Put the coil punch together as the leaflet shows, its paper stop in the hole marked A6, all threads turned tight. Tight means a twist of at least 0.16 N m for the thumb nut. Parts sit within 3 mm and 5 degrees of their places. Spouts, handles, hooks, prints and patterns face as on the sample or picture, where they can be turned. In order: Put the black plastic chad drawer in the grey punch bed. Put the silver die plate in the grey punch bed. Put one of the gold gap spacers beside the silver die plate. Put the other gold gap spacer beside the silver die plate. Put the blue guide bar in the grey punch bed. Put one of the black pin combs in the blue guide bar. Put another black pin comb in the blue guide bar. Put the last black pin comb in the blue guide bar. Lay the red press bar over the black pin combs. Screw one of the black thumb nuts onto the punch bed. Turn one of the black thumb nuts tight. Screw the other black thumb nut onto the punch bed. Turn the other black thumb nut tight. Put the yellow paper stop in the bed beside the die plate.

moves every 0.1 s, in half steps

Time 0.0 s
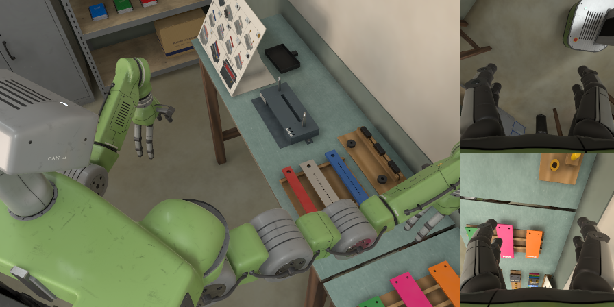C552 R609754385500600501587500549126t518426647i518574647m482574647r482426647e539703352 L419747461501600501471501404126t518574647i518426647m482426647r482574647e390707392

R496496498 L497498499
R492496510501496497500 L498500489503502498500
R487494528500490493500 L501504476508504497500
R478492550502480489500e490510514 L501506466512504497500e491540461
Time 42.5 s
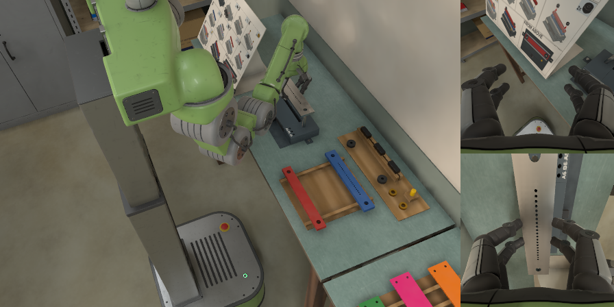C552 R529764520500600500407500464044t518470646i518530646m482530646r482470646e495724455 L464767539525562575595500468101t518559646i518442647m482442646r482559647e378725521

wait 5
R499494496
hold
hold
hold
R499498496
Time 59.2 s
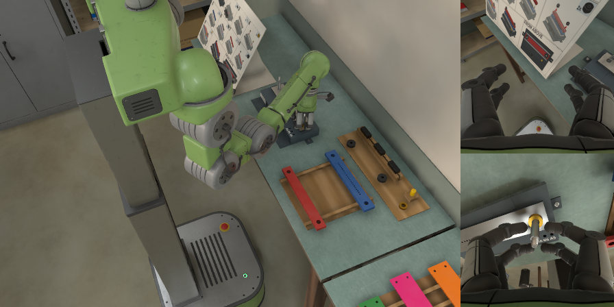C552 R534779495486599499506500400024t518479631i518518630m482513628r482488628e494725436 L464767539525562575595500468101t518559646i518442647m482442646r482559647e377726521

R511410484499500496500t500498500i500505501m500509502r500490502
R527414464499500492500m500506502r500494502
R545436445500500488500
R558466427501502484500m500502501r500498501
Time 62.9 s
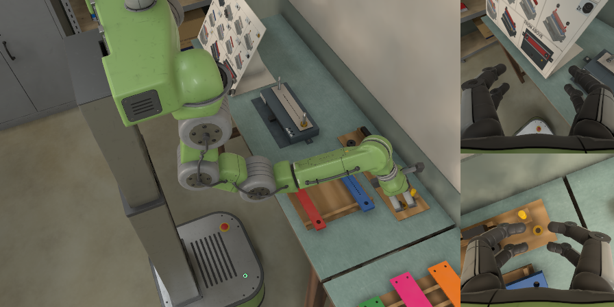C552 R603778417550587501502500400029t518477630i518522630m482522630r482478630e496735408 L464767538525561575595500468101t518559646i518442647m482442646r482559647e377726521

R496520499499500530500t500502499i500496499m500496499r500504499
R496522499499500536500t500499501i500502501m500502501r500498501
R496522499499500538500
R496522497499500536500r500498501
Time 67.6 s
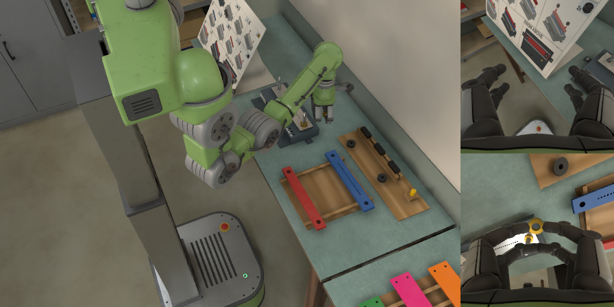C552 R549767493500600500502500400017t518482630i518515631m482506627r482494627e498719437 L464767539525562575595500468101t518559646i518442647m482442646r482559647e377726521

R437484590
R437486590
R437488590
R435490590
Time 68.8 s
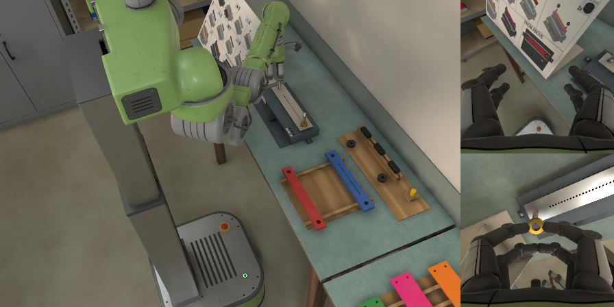C552 R515766543500600499502499400017t518482630i518515631m482506627r482494627e491708470 L464767539525562575595500468101t518559646i518442647m482442646r482559647e378726521

hold
hold
hold
Ri500490495m500498499r500502499
R498498498
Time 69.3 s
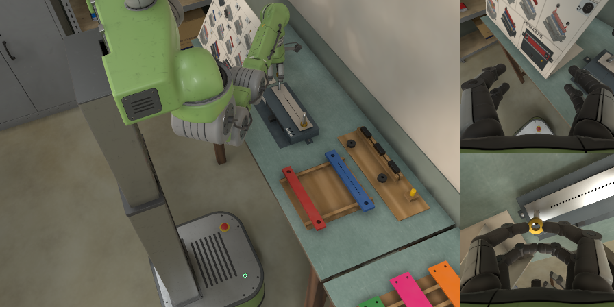C552 R515767543500600500502500400018t518482631i518515631m482507628r482494628e491709470 L464767539525562575595500468101t518559646i518442647m482442646r482559647e378726521

Rm500499499
Rr500501499
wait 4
R499498496
hold
hold
hold
R499510496
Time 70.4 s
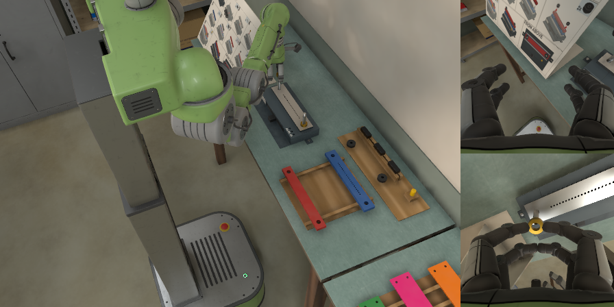C552 R515767543500600500502500400018t518482631i518515631m482507627r482494627e491709469 L464767539525562575595500468101t518559646i518442647m482442646r482559647e378726521

R499522496
R499530496
R498534498
R498546498
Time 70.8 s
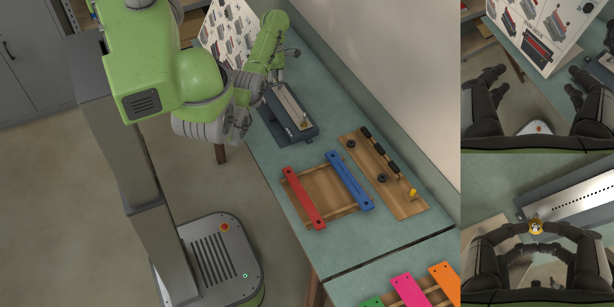C552 R515774542500600500502500400018t518482631i518515631m482507627r482494627e491711469 L464767539525562575595500468101t518559646i518442647m482442646r482559647e378726521

R498556498
R498548498
R498532498
R498514498
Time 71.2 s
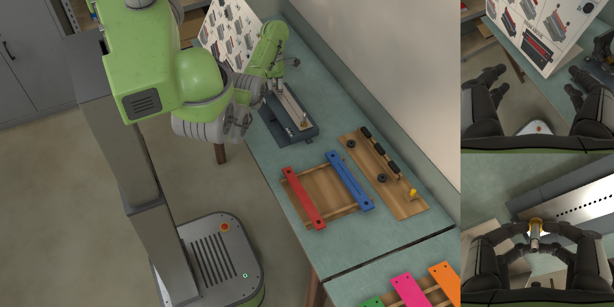C552 R515783542500600500502500400018t518482631i518515631m482507627r482494627e491714469 L464767539525562575595500468101t518559646i518442647m482442646r482559647e378726521

hold
hold
Rt500505497i500492496m500498499r500502499
Rt500502499i500497499m500499500r500501500
Rt500499500i500501500m500501500r500499500
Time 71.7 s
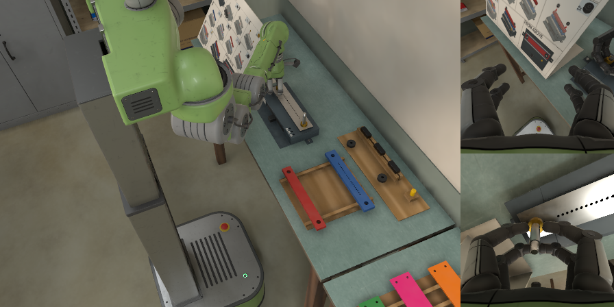C552 R515783542500600500502500400019t518481631i518516631m482507628r482493628e491714469 L464767539525562575595500468101t518559646i518442647m482442646r482559647e378726521

R501492496t500499500i500501500m500502500r500498500
R501474496t500498500i500502500m500502500r500498500
R501454494t500498500i500502500m500503500r500497500
R505430483500504498500t500495500i500505500m500508501r500492501
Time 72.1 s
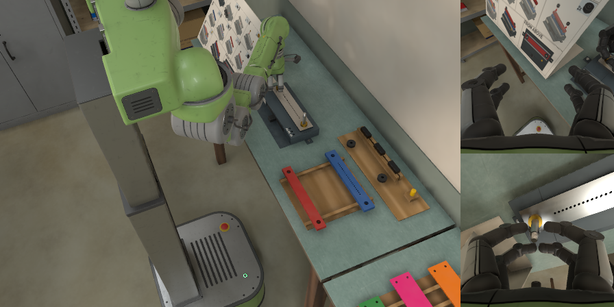C552 R516777542500600500501500400023t518479631i518518631m482510628r482491628e491714469 L464767539525562575595500468101t518559646i518442647m482442646r482559647e378726521

R510414467501508496500t500491500i500510500m500515502r500484502
R519414449503516492500t500488501i500514500m500519502r500480502
R529426430504522491500t500493500i500510500m500515502
R536448411504526489500t500497499i500506499m500510501r500491501
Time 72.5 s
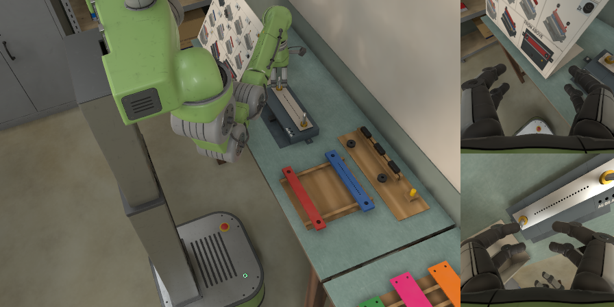C552 R520762533505600503491503400046t518468632i518530631m482527630r482473630e490714460 L464767539525562575595500468101t518559646i518442647m482442646r482559647e378726521

R540468404504530487500
R543486398505532485500
R543494398505532485500r500499500
R543500396503532486500
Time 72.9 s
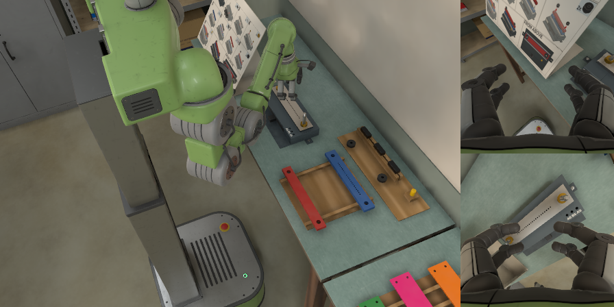C552 R530757511518598506469511406048t518468631i518532630m482531630r482469630e487721444 L464767539525562575595500468101t518559646i518442647m482442646r482559647e378726521

R543504396503534486500r500499500
R545506398505534485500
R545510396505534485500
R545514396505532485500
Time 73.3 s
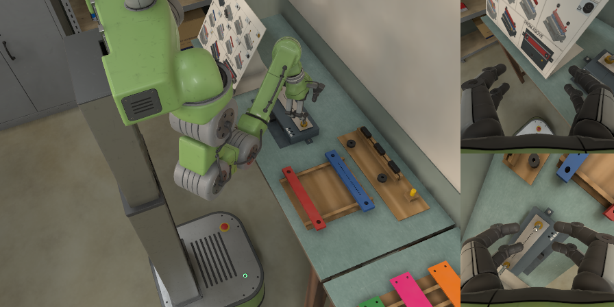C552 R539758490529596505449519416048t518468631i518532630m482531630r482469630e484728429 L464767539525562575595500468101t518559646i518442647m482442646r482559647e377726521

R545518398505532485500
R543522400505532485500
R543528400505532485500
R543530400505532485500
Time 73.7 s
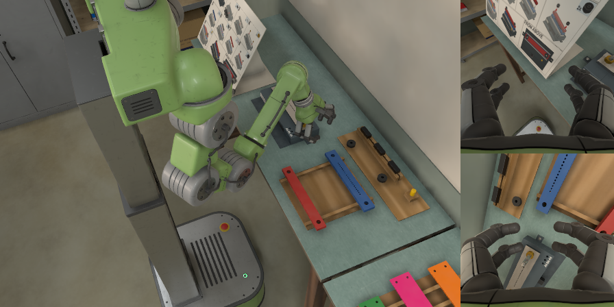C552 R548763469539592502434529431048t518468631i518532630m482531630r482469630e478735416 L464767538525562575595500468101t518559646i518442647m482442646r482559647e377726521

R542532402505532485500e468522452
R542534404505532485500e465518457 Le499492496
R541536406505532485500
R541536408505530485500
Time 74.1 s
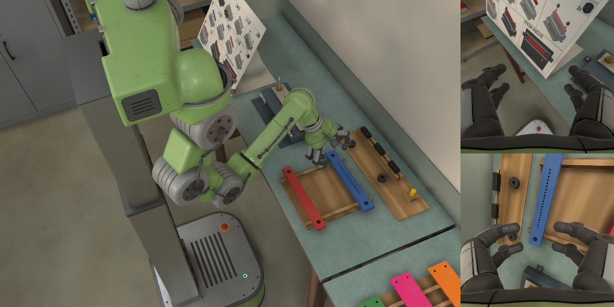C552 R556769452547588496425538446048t518468631i518532630m482531630r482469630e471739407 L464767538525562575595500468101t518559646i518442647m482442646r482559647e377726521

R538534415504528487500
R528528434502522488500
R521520453501514492500
R511512474501508496500
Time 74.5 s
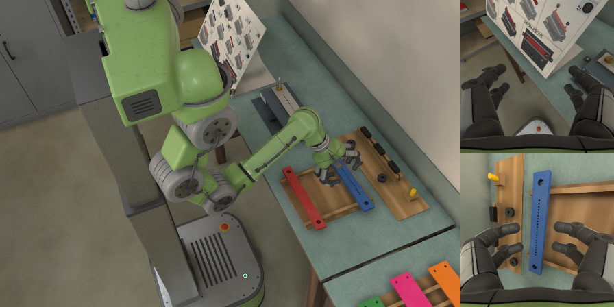C552 R563775437553584491420545460048t518468631i518532630m482531630r482469630e467742404 L464767538525561575595500468101t518559646i518442647m482442646r482559647e377726521

R506506487
R501502494500502498500
hold
hold
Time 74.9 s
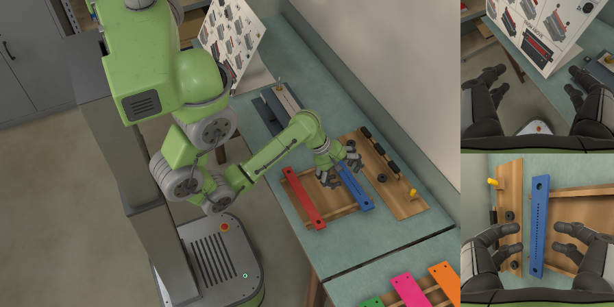C552 R563775436553584490420546461048t518468631i518532630m482531630r482469630e466742404 L464767538525561575595500468101t518559646i518442647m482442646r482559647e377726521

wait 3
R500500500
R502502500
hold
R500500500
hold
hold
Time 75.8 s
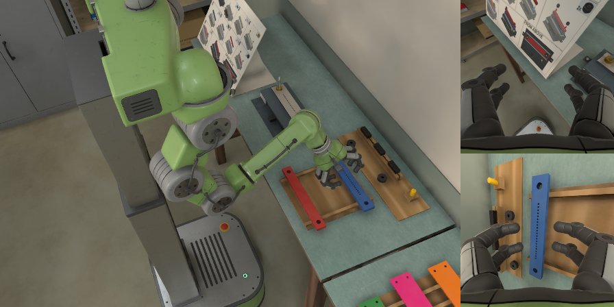C552 R563776436553584490420546461048t518468631i518532630m482531630r482469630e466742404 L464767538525561575595500468101t518559646i518442647m482442646r482559647e377726521

R502504500501500506500
R506508503501500514500
R509512506504500525500
R513516508506500532500
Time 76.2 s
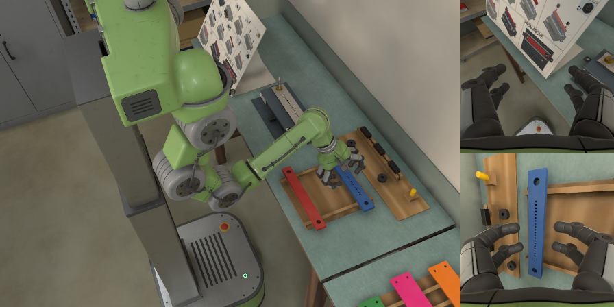C552 R564777437545589491416539462048t518468631i518532630m482531630r482469630e471742406 L464767538525561575595500468101t518559646i518442647m482442646r482559647e377726521

R515518509508500536500
R513520508508500536500
R513520508508500536500
R513518508508500536500
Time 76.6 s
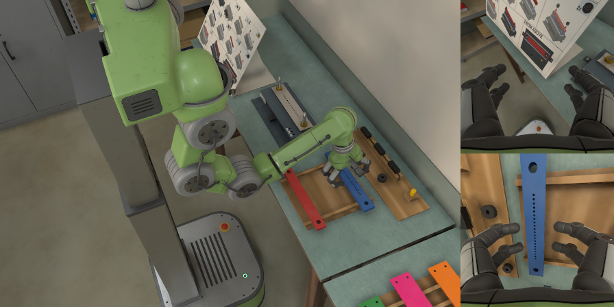C552 R567783439518598497408515463048t518468631i518532630m482531630r482469630e484738412 L464767538525561575595500468101t518559646i518442647m482442646r482559647e377726521

R511520508506500534500
R509524508505500529500
R506528503503500519500
R502528500
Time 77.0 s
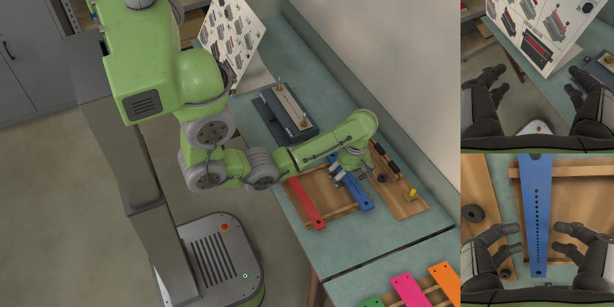C552 R568787441500600499407500464048t518468631i518532630m482531630r482469630e496735415 L464767538525562575595500468101t518559646i518442647m482442646r482559647e377726521

R498520500
hold
hold
hold
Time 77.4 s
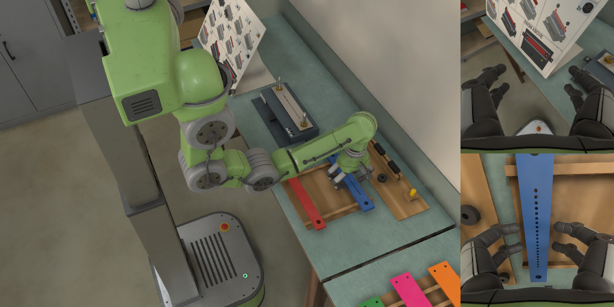C552 R568790441500600500407500464048t518468631i518532630m482531630r482469630e496736415 L464767538525561575595500468101t518559646i518442647m482442646r482559647e377726521

Rt500502500i500497500m500497500r500503500
Rt500508500i500492500m500492500r500508500
Rt500511500i500488500m500488500r500512500
Ri500493500m500493500r500507500
Rt500502499i500496498m500496498r500504498
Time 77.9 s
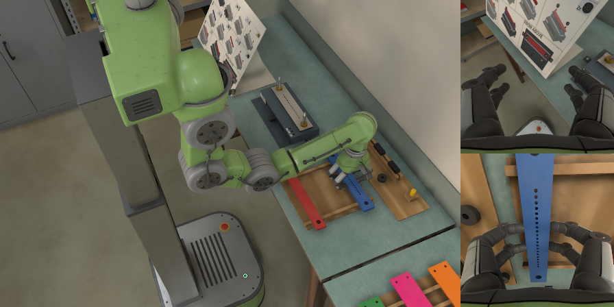C552 R568790441500600500407500464033t518476631i518524631m482524631r482476631e496736415 L464767538525562575595500468101t518559646i518442647m482442646r482559647e377726521

R498500498t500506496i500488493m500488493r500512493
Rt500512493i500480488m500480488r500520488
Ri500480489m500480489r500520489
R500494500i500481491m500481491
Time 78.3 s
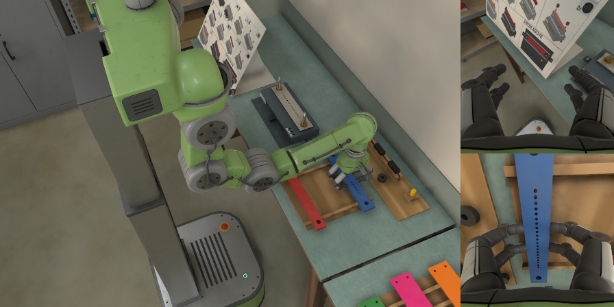C552 R568790441500600499407500464031t518477630i518523629m482523629r482477629e496736415 L464767538525562575595500468101t518559646i518442647m482442646r482559647e377726521

R498476502502500500500t501512494r500519491
R495454507
R487432524
R478422543
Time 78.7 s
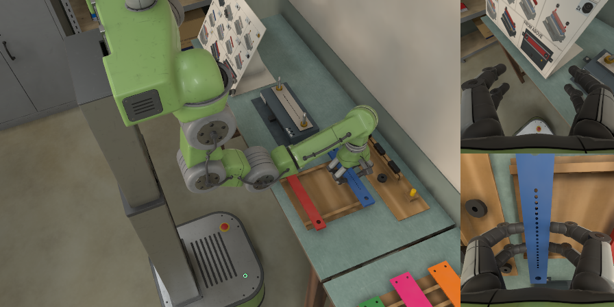C552 R567784442500600500407500464031t519477630i518523629m482523629r482477629e496733416 L464767538525561575595500468101t518559646i518442647m482442646r482559647e377726521

R466426563
R459436578
R456450587
R455460591
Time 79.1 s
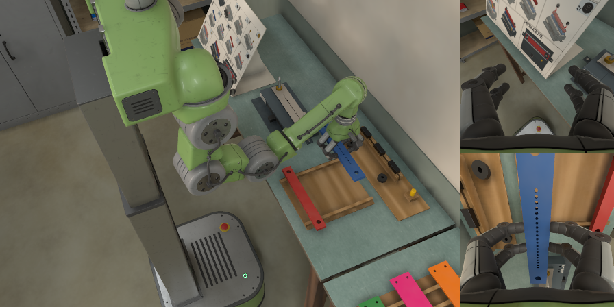C552 R560770456501600500407501464031t519477630i518523629m482523629r482477629e495728421 L464767538525561575595500468101t518559646i518442647m482442646r482559647e377726521

R452470595e498476536 Le500502500
R452478595e499478538
R450484595e500484543
R450488595500500500500e502490545
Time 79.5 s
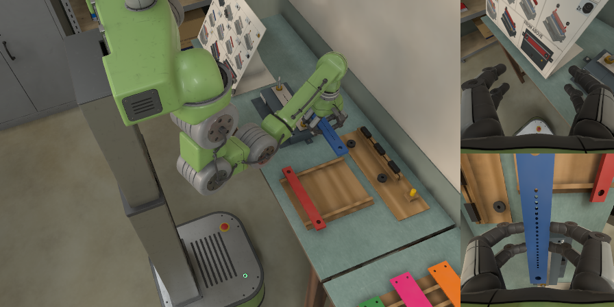C552 R550765478500600500407500464031t519477630i518523629m482523629r482477629e495724429 L464767539525562575595500468101t518559646i518442647m482442646r482559647e377726521

R450490597e501490549 Le499492496
R452492597
R452496597
R452500595
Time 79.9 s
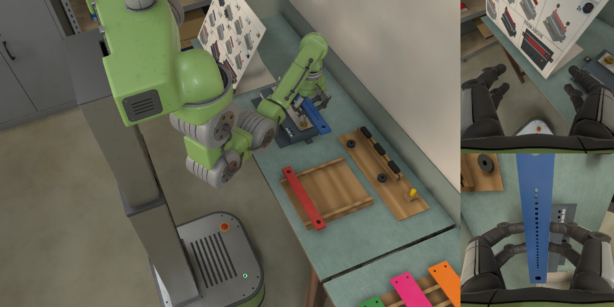C552 R540764499500600499407500464031t519477630i518523629m482523629r482477629e495722440 L464767539525562575595500468101t518559646i518442647m482442646r482559647e377726521

R453502591
R456504584
R466508563
R478508543
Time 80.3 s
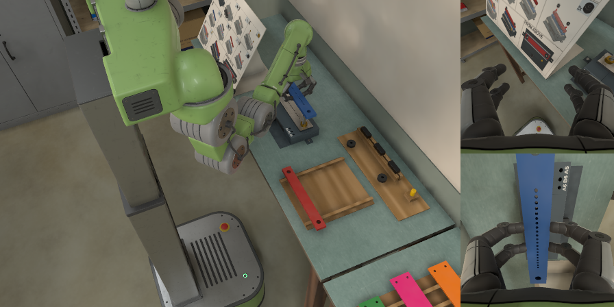C552 R531765516500600499407500464031t519477630i518523629m482523629r482477629e495721451 L464767539525562575595500468101t518559646i518442647m482442646r482559647e378726521

R488508522
R495504507
R498500500
hold
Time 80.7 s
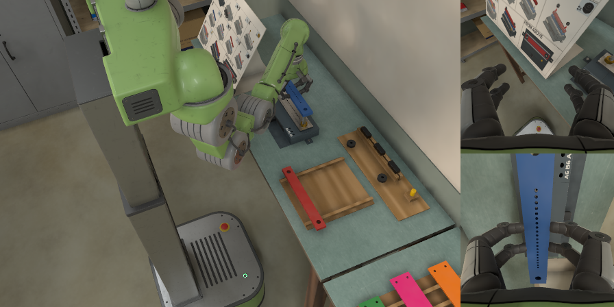C552 R529767520500600499407500464031t519477630i518523629m482523629r482477629e494721453 L464767539525562575595500468101t518559646i518442647m482442646r482559647e378726521

hold
hold
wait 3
R499496496
hold
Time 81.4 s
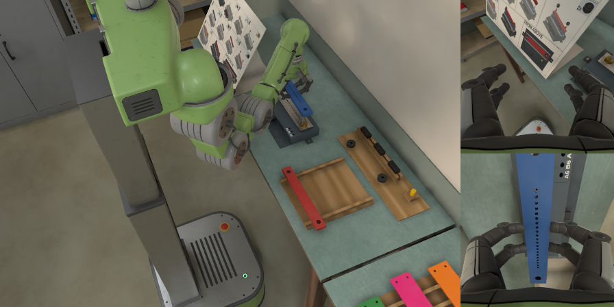C552 R529767520500600500407500464031t519477630i518523629m482523629r482477629e494721453 L464767539525562575595500468101t518559646i518442647m482442646r482559647e378726521

hold
hold
R496504497500498500500
R496510497
R496514497t500512493i501481491m501481492r501519491
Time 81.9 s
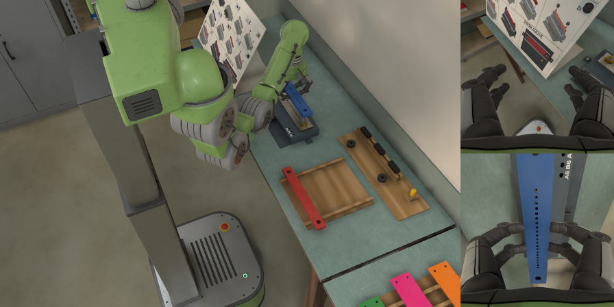C552 R529768520500600499407500463031t519477630i518523629m482523629r482477629e494722453 L464767539525562575595500468101t518559646i518442647m482442646r482559647e378726521

R498512498
hold
hold
hold
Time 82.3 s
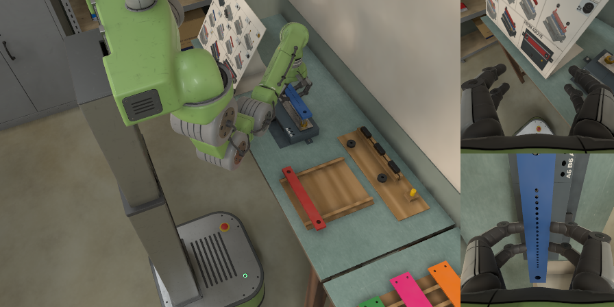C552 R529770520500600499407500463031t519477630i518523629m482523630r482477629e494723453 L464767539525562575595500468101t518559646i518442647m482442646r482559647e378726521

R498510498
R498522498t499512493i501481490m501481491r501519490
R500536498
R501542496
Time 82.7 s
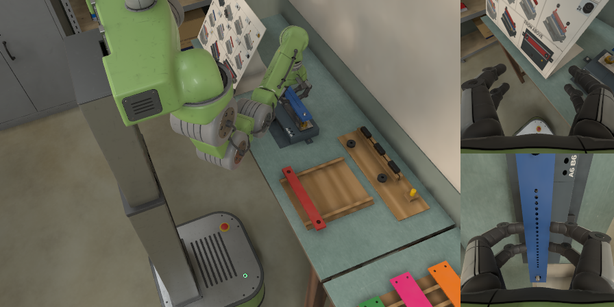C552 R529774520500600499407500463031t519477629i518523629m482523630r482477629e494725453 L464767539525562575595500468101t518559646i518442647m482442646r482559647e378726521

R499538496i501481490m501481490r501519490
R498528498i501481490m501481490r501519490
R498516498i501481491m501481491r501519491
Ri501481491m501481491r501519491
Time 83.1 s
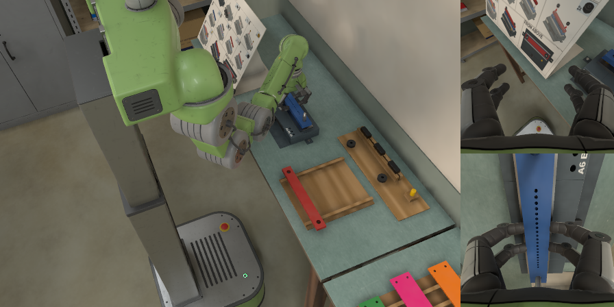C552 R529781520500600499407500463031t518477629i518523629m482523630r482477629e494727452 L464767539525562575595500468101t518559646i518442647m482442646r482559647e378726521

R499496496i501481491m501481491r501519491
Ri501481490m501481490r501519490
R498498498t500510495i501485493m501485493r501515493
Rt500506501i501489500m501489500r501511500
Rt500489514i501507515m501507515r501493515
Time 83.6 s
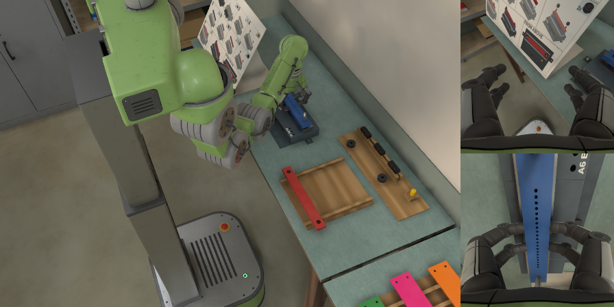C552 R529781520500600500407500463031t518477630i518523630m482523630r482477630e493727452 L464767539525562575595500468101t518559646i518442647m482442646r482559647e378726521

Rt500467519i500535519m500535519r500465519
Rt500453513i500544513m500544513r500455513
Rt500466504i500536504m500536504
Rt500483499
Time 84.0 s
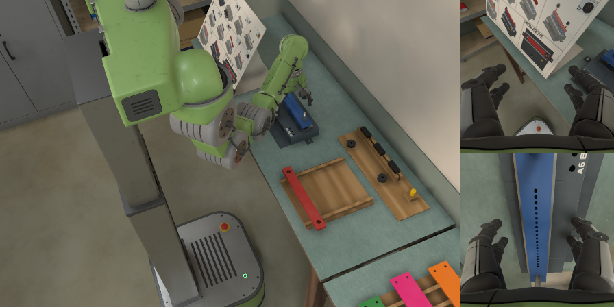C552 R529781520500600500407500463118t518432648i518566648m482566649r482434648e494727452 L464767539525562575595500468101t518559646i518442647m482442646r482559647e378726521

Rt500492498i500511498m500514497r500490498
Ri500507498m500511496
Rt500500499i500501499m500504498r500499499
R501482496t500511500i500493500m500492500r500508500
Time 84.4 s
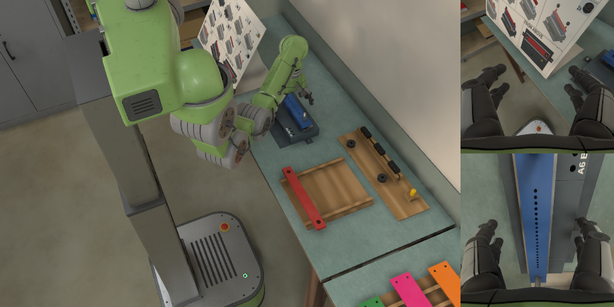C552 R529781520500600499407500463126t518427647i518573647m482576646r482428647e494727452 L464767539525562575595500468101t518559646i518442647m482442646r482559647e378726521

R503460494t500514500i500488500m500486501r500511500
R513438486501500496500t500511499i500489499m500487500r500511499
R527424476499500492500t500507499i500490499m500489499r500510499
R545424463501500486500t500504500i500489500m500489500r500511500
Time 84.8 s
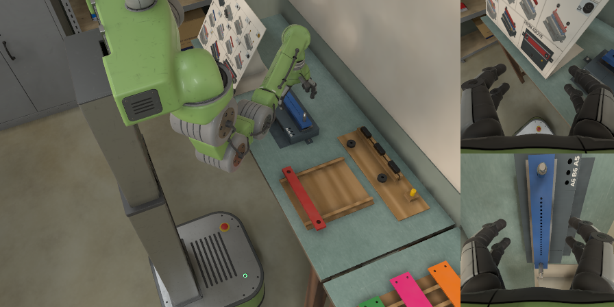C552 R533768517504600500407504463099t518443646i518558646m482558646r482443646e494724451 L464767539525562575595500468101t518559646i518442647m482442646r482559647e378726521

R560434452501500482500t500504500i500488500m500488500r500512500
R569452443502500478500t500505500i500488500m500487500r500512500
R578464439500500476500t500506500i500488500m500488500r500512500
R581478435501500474500t500508500i500488500m500488500r500512500
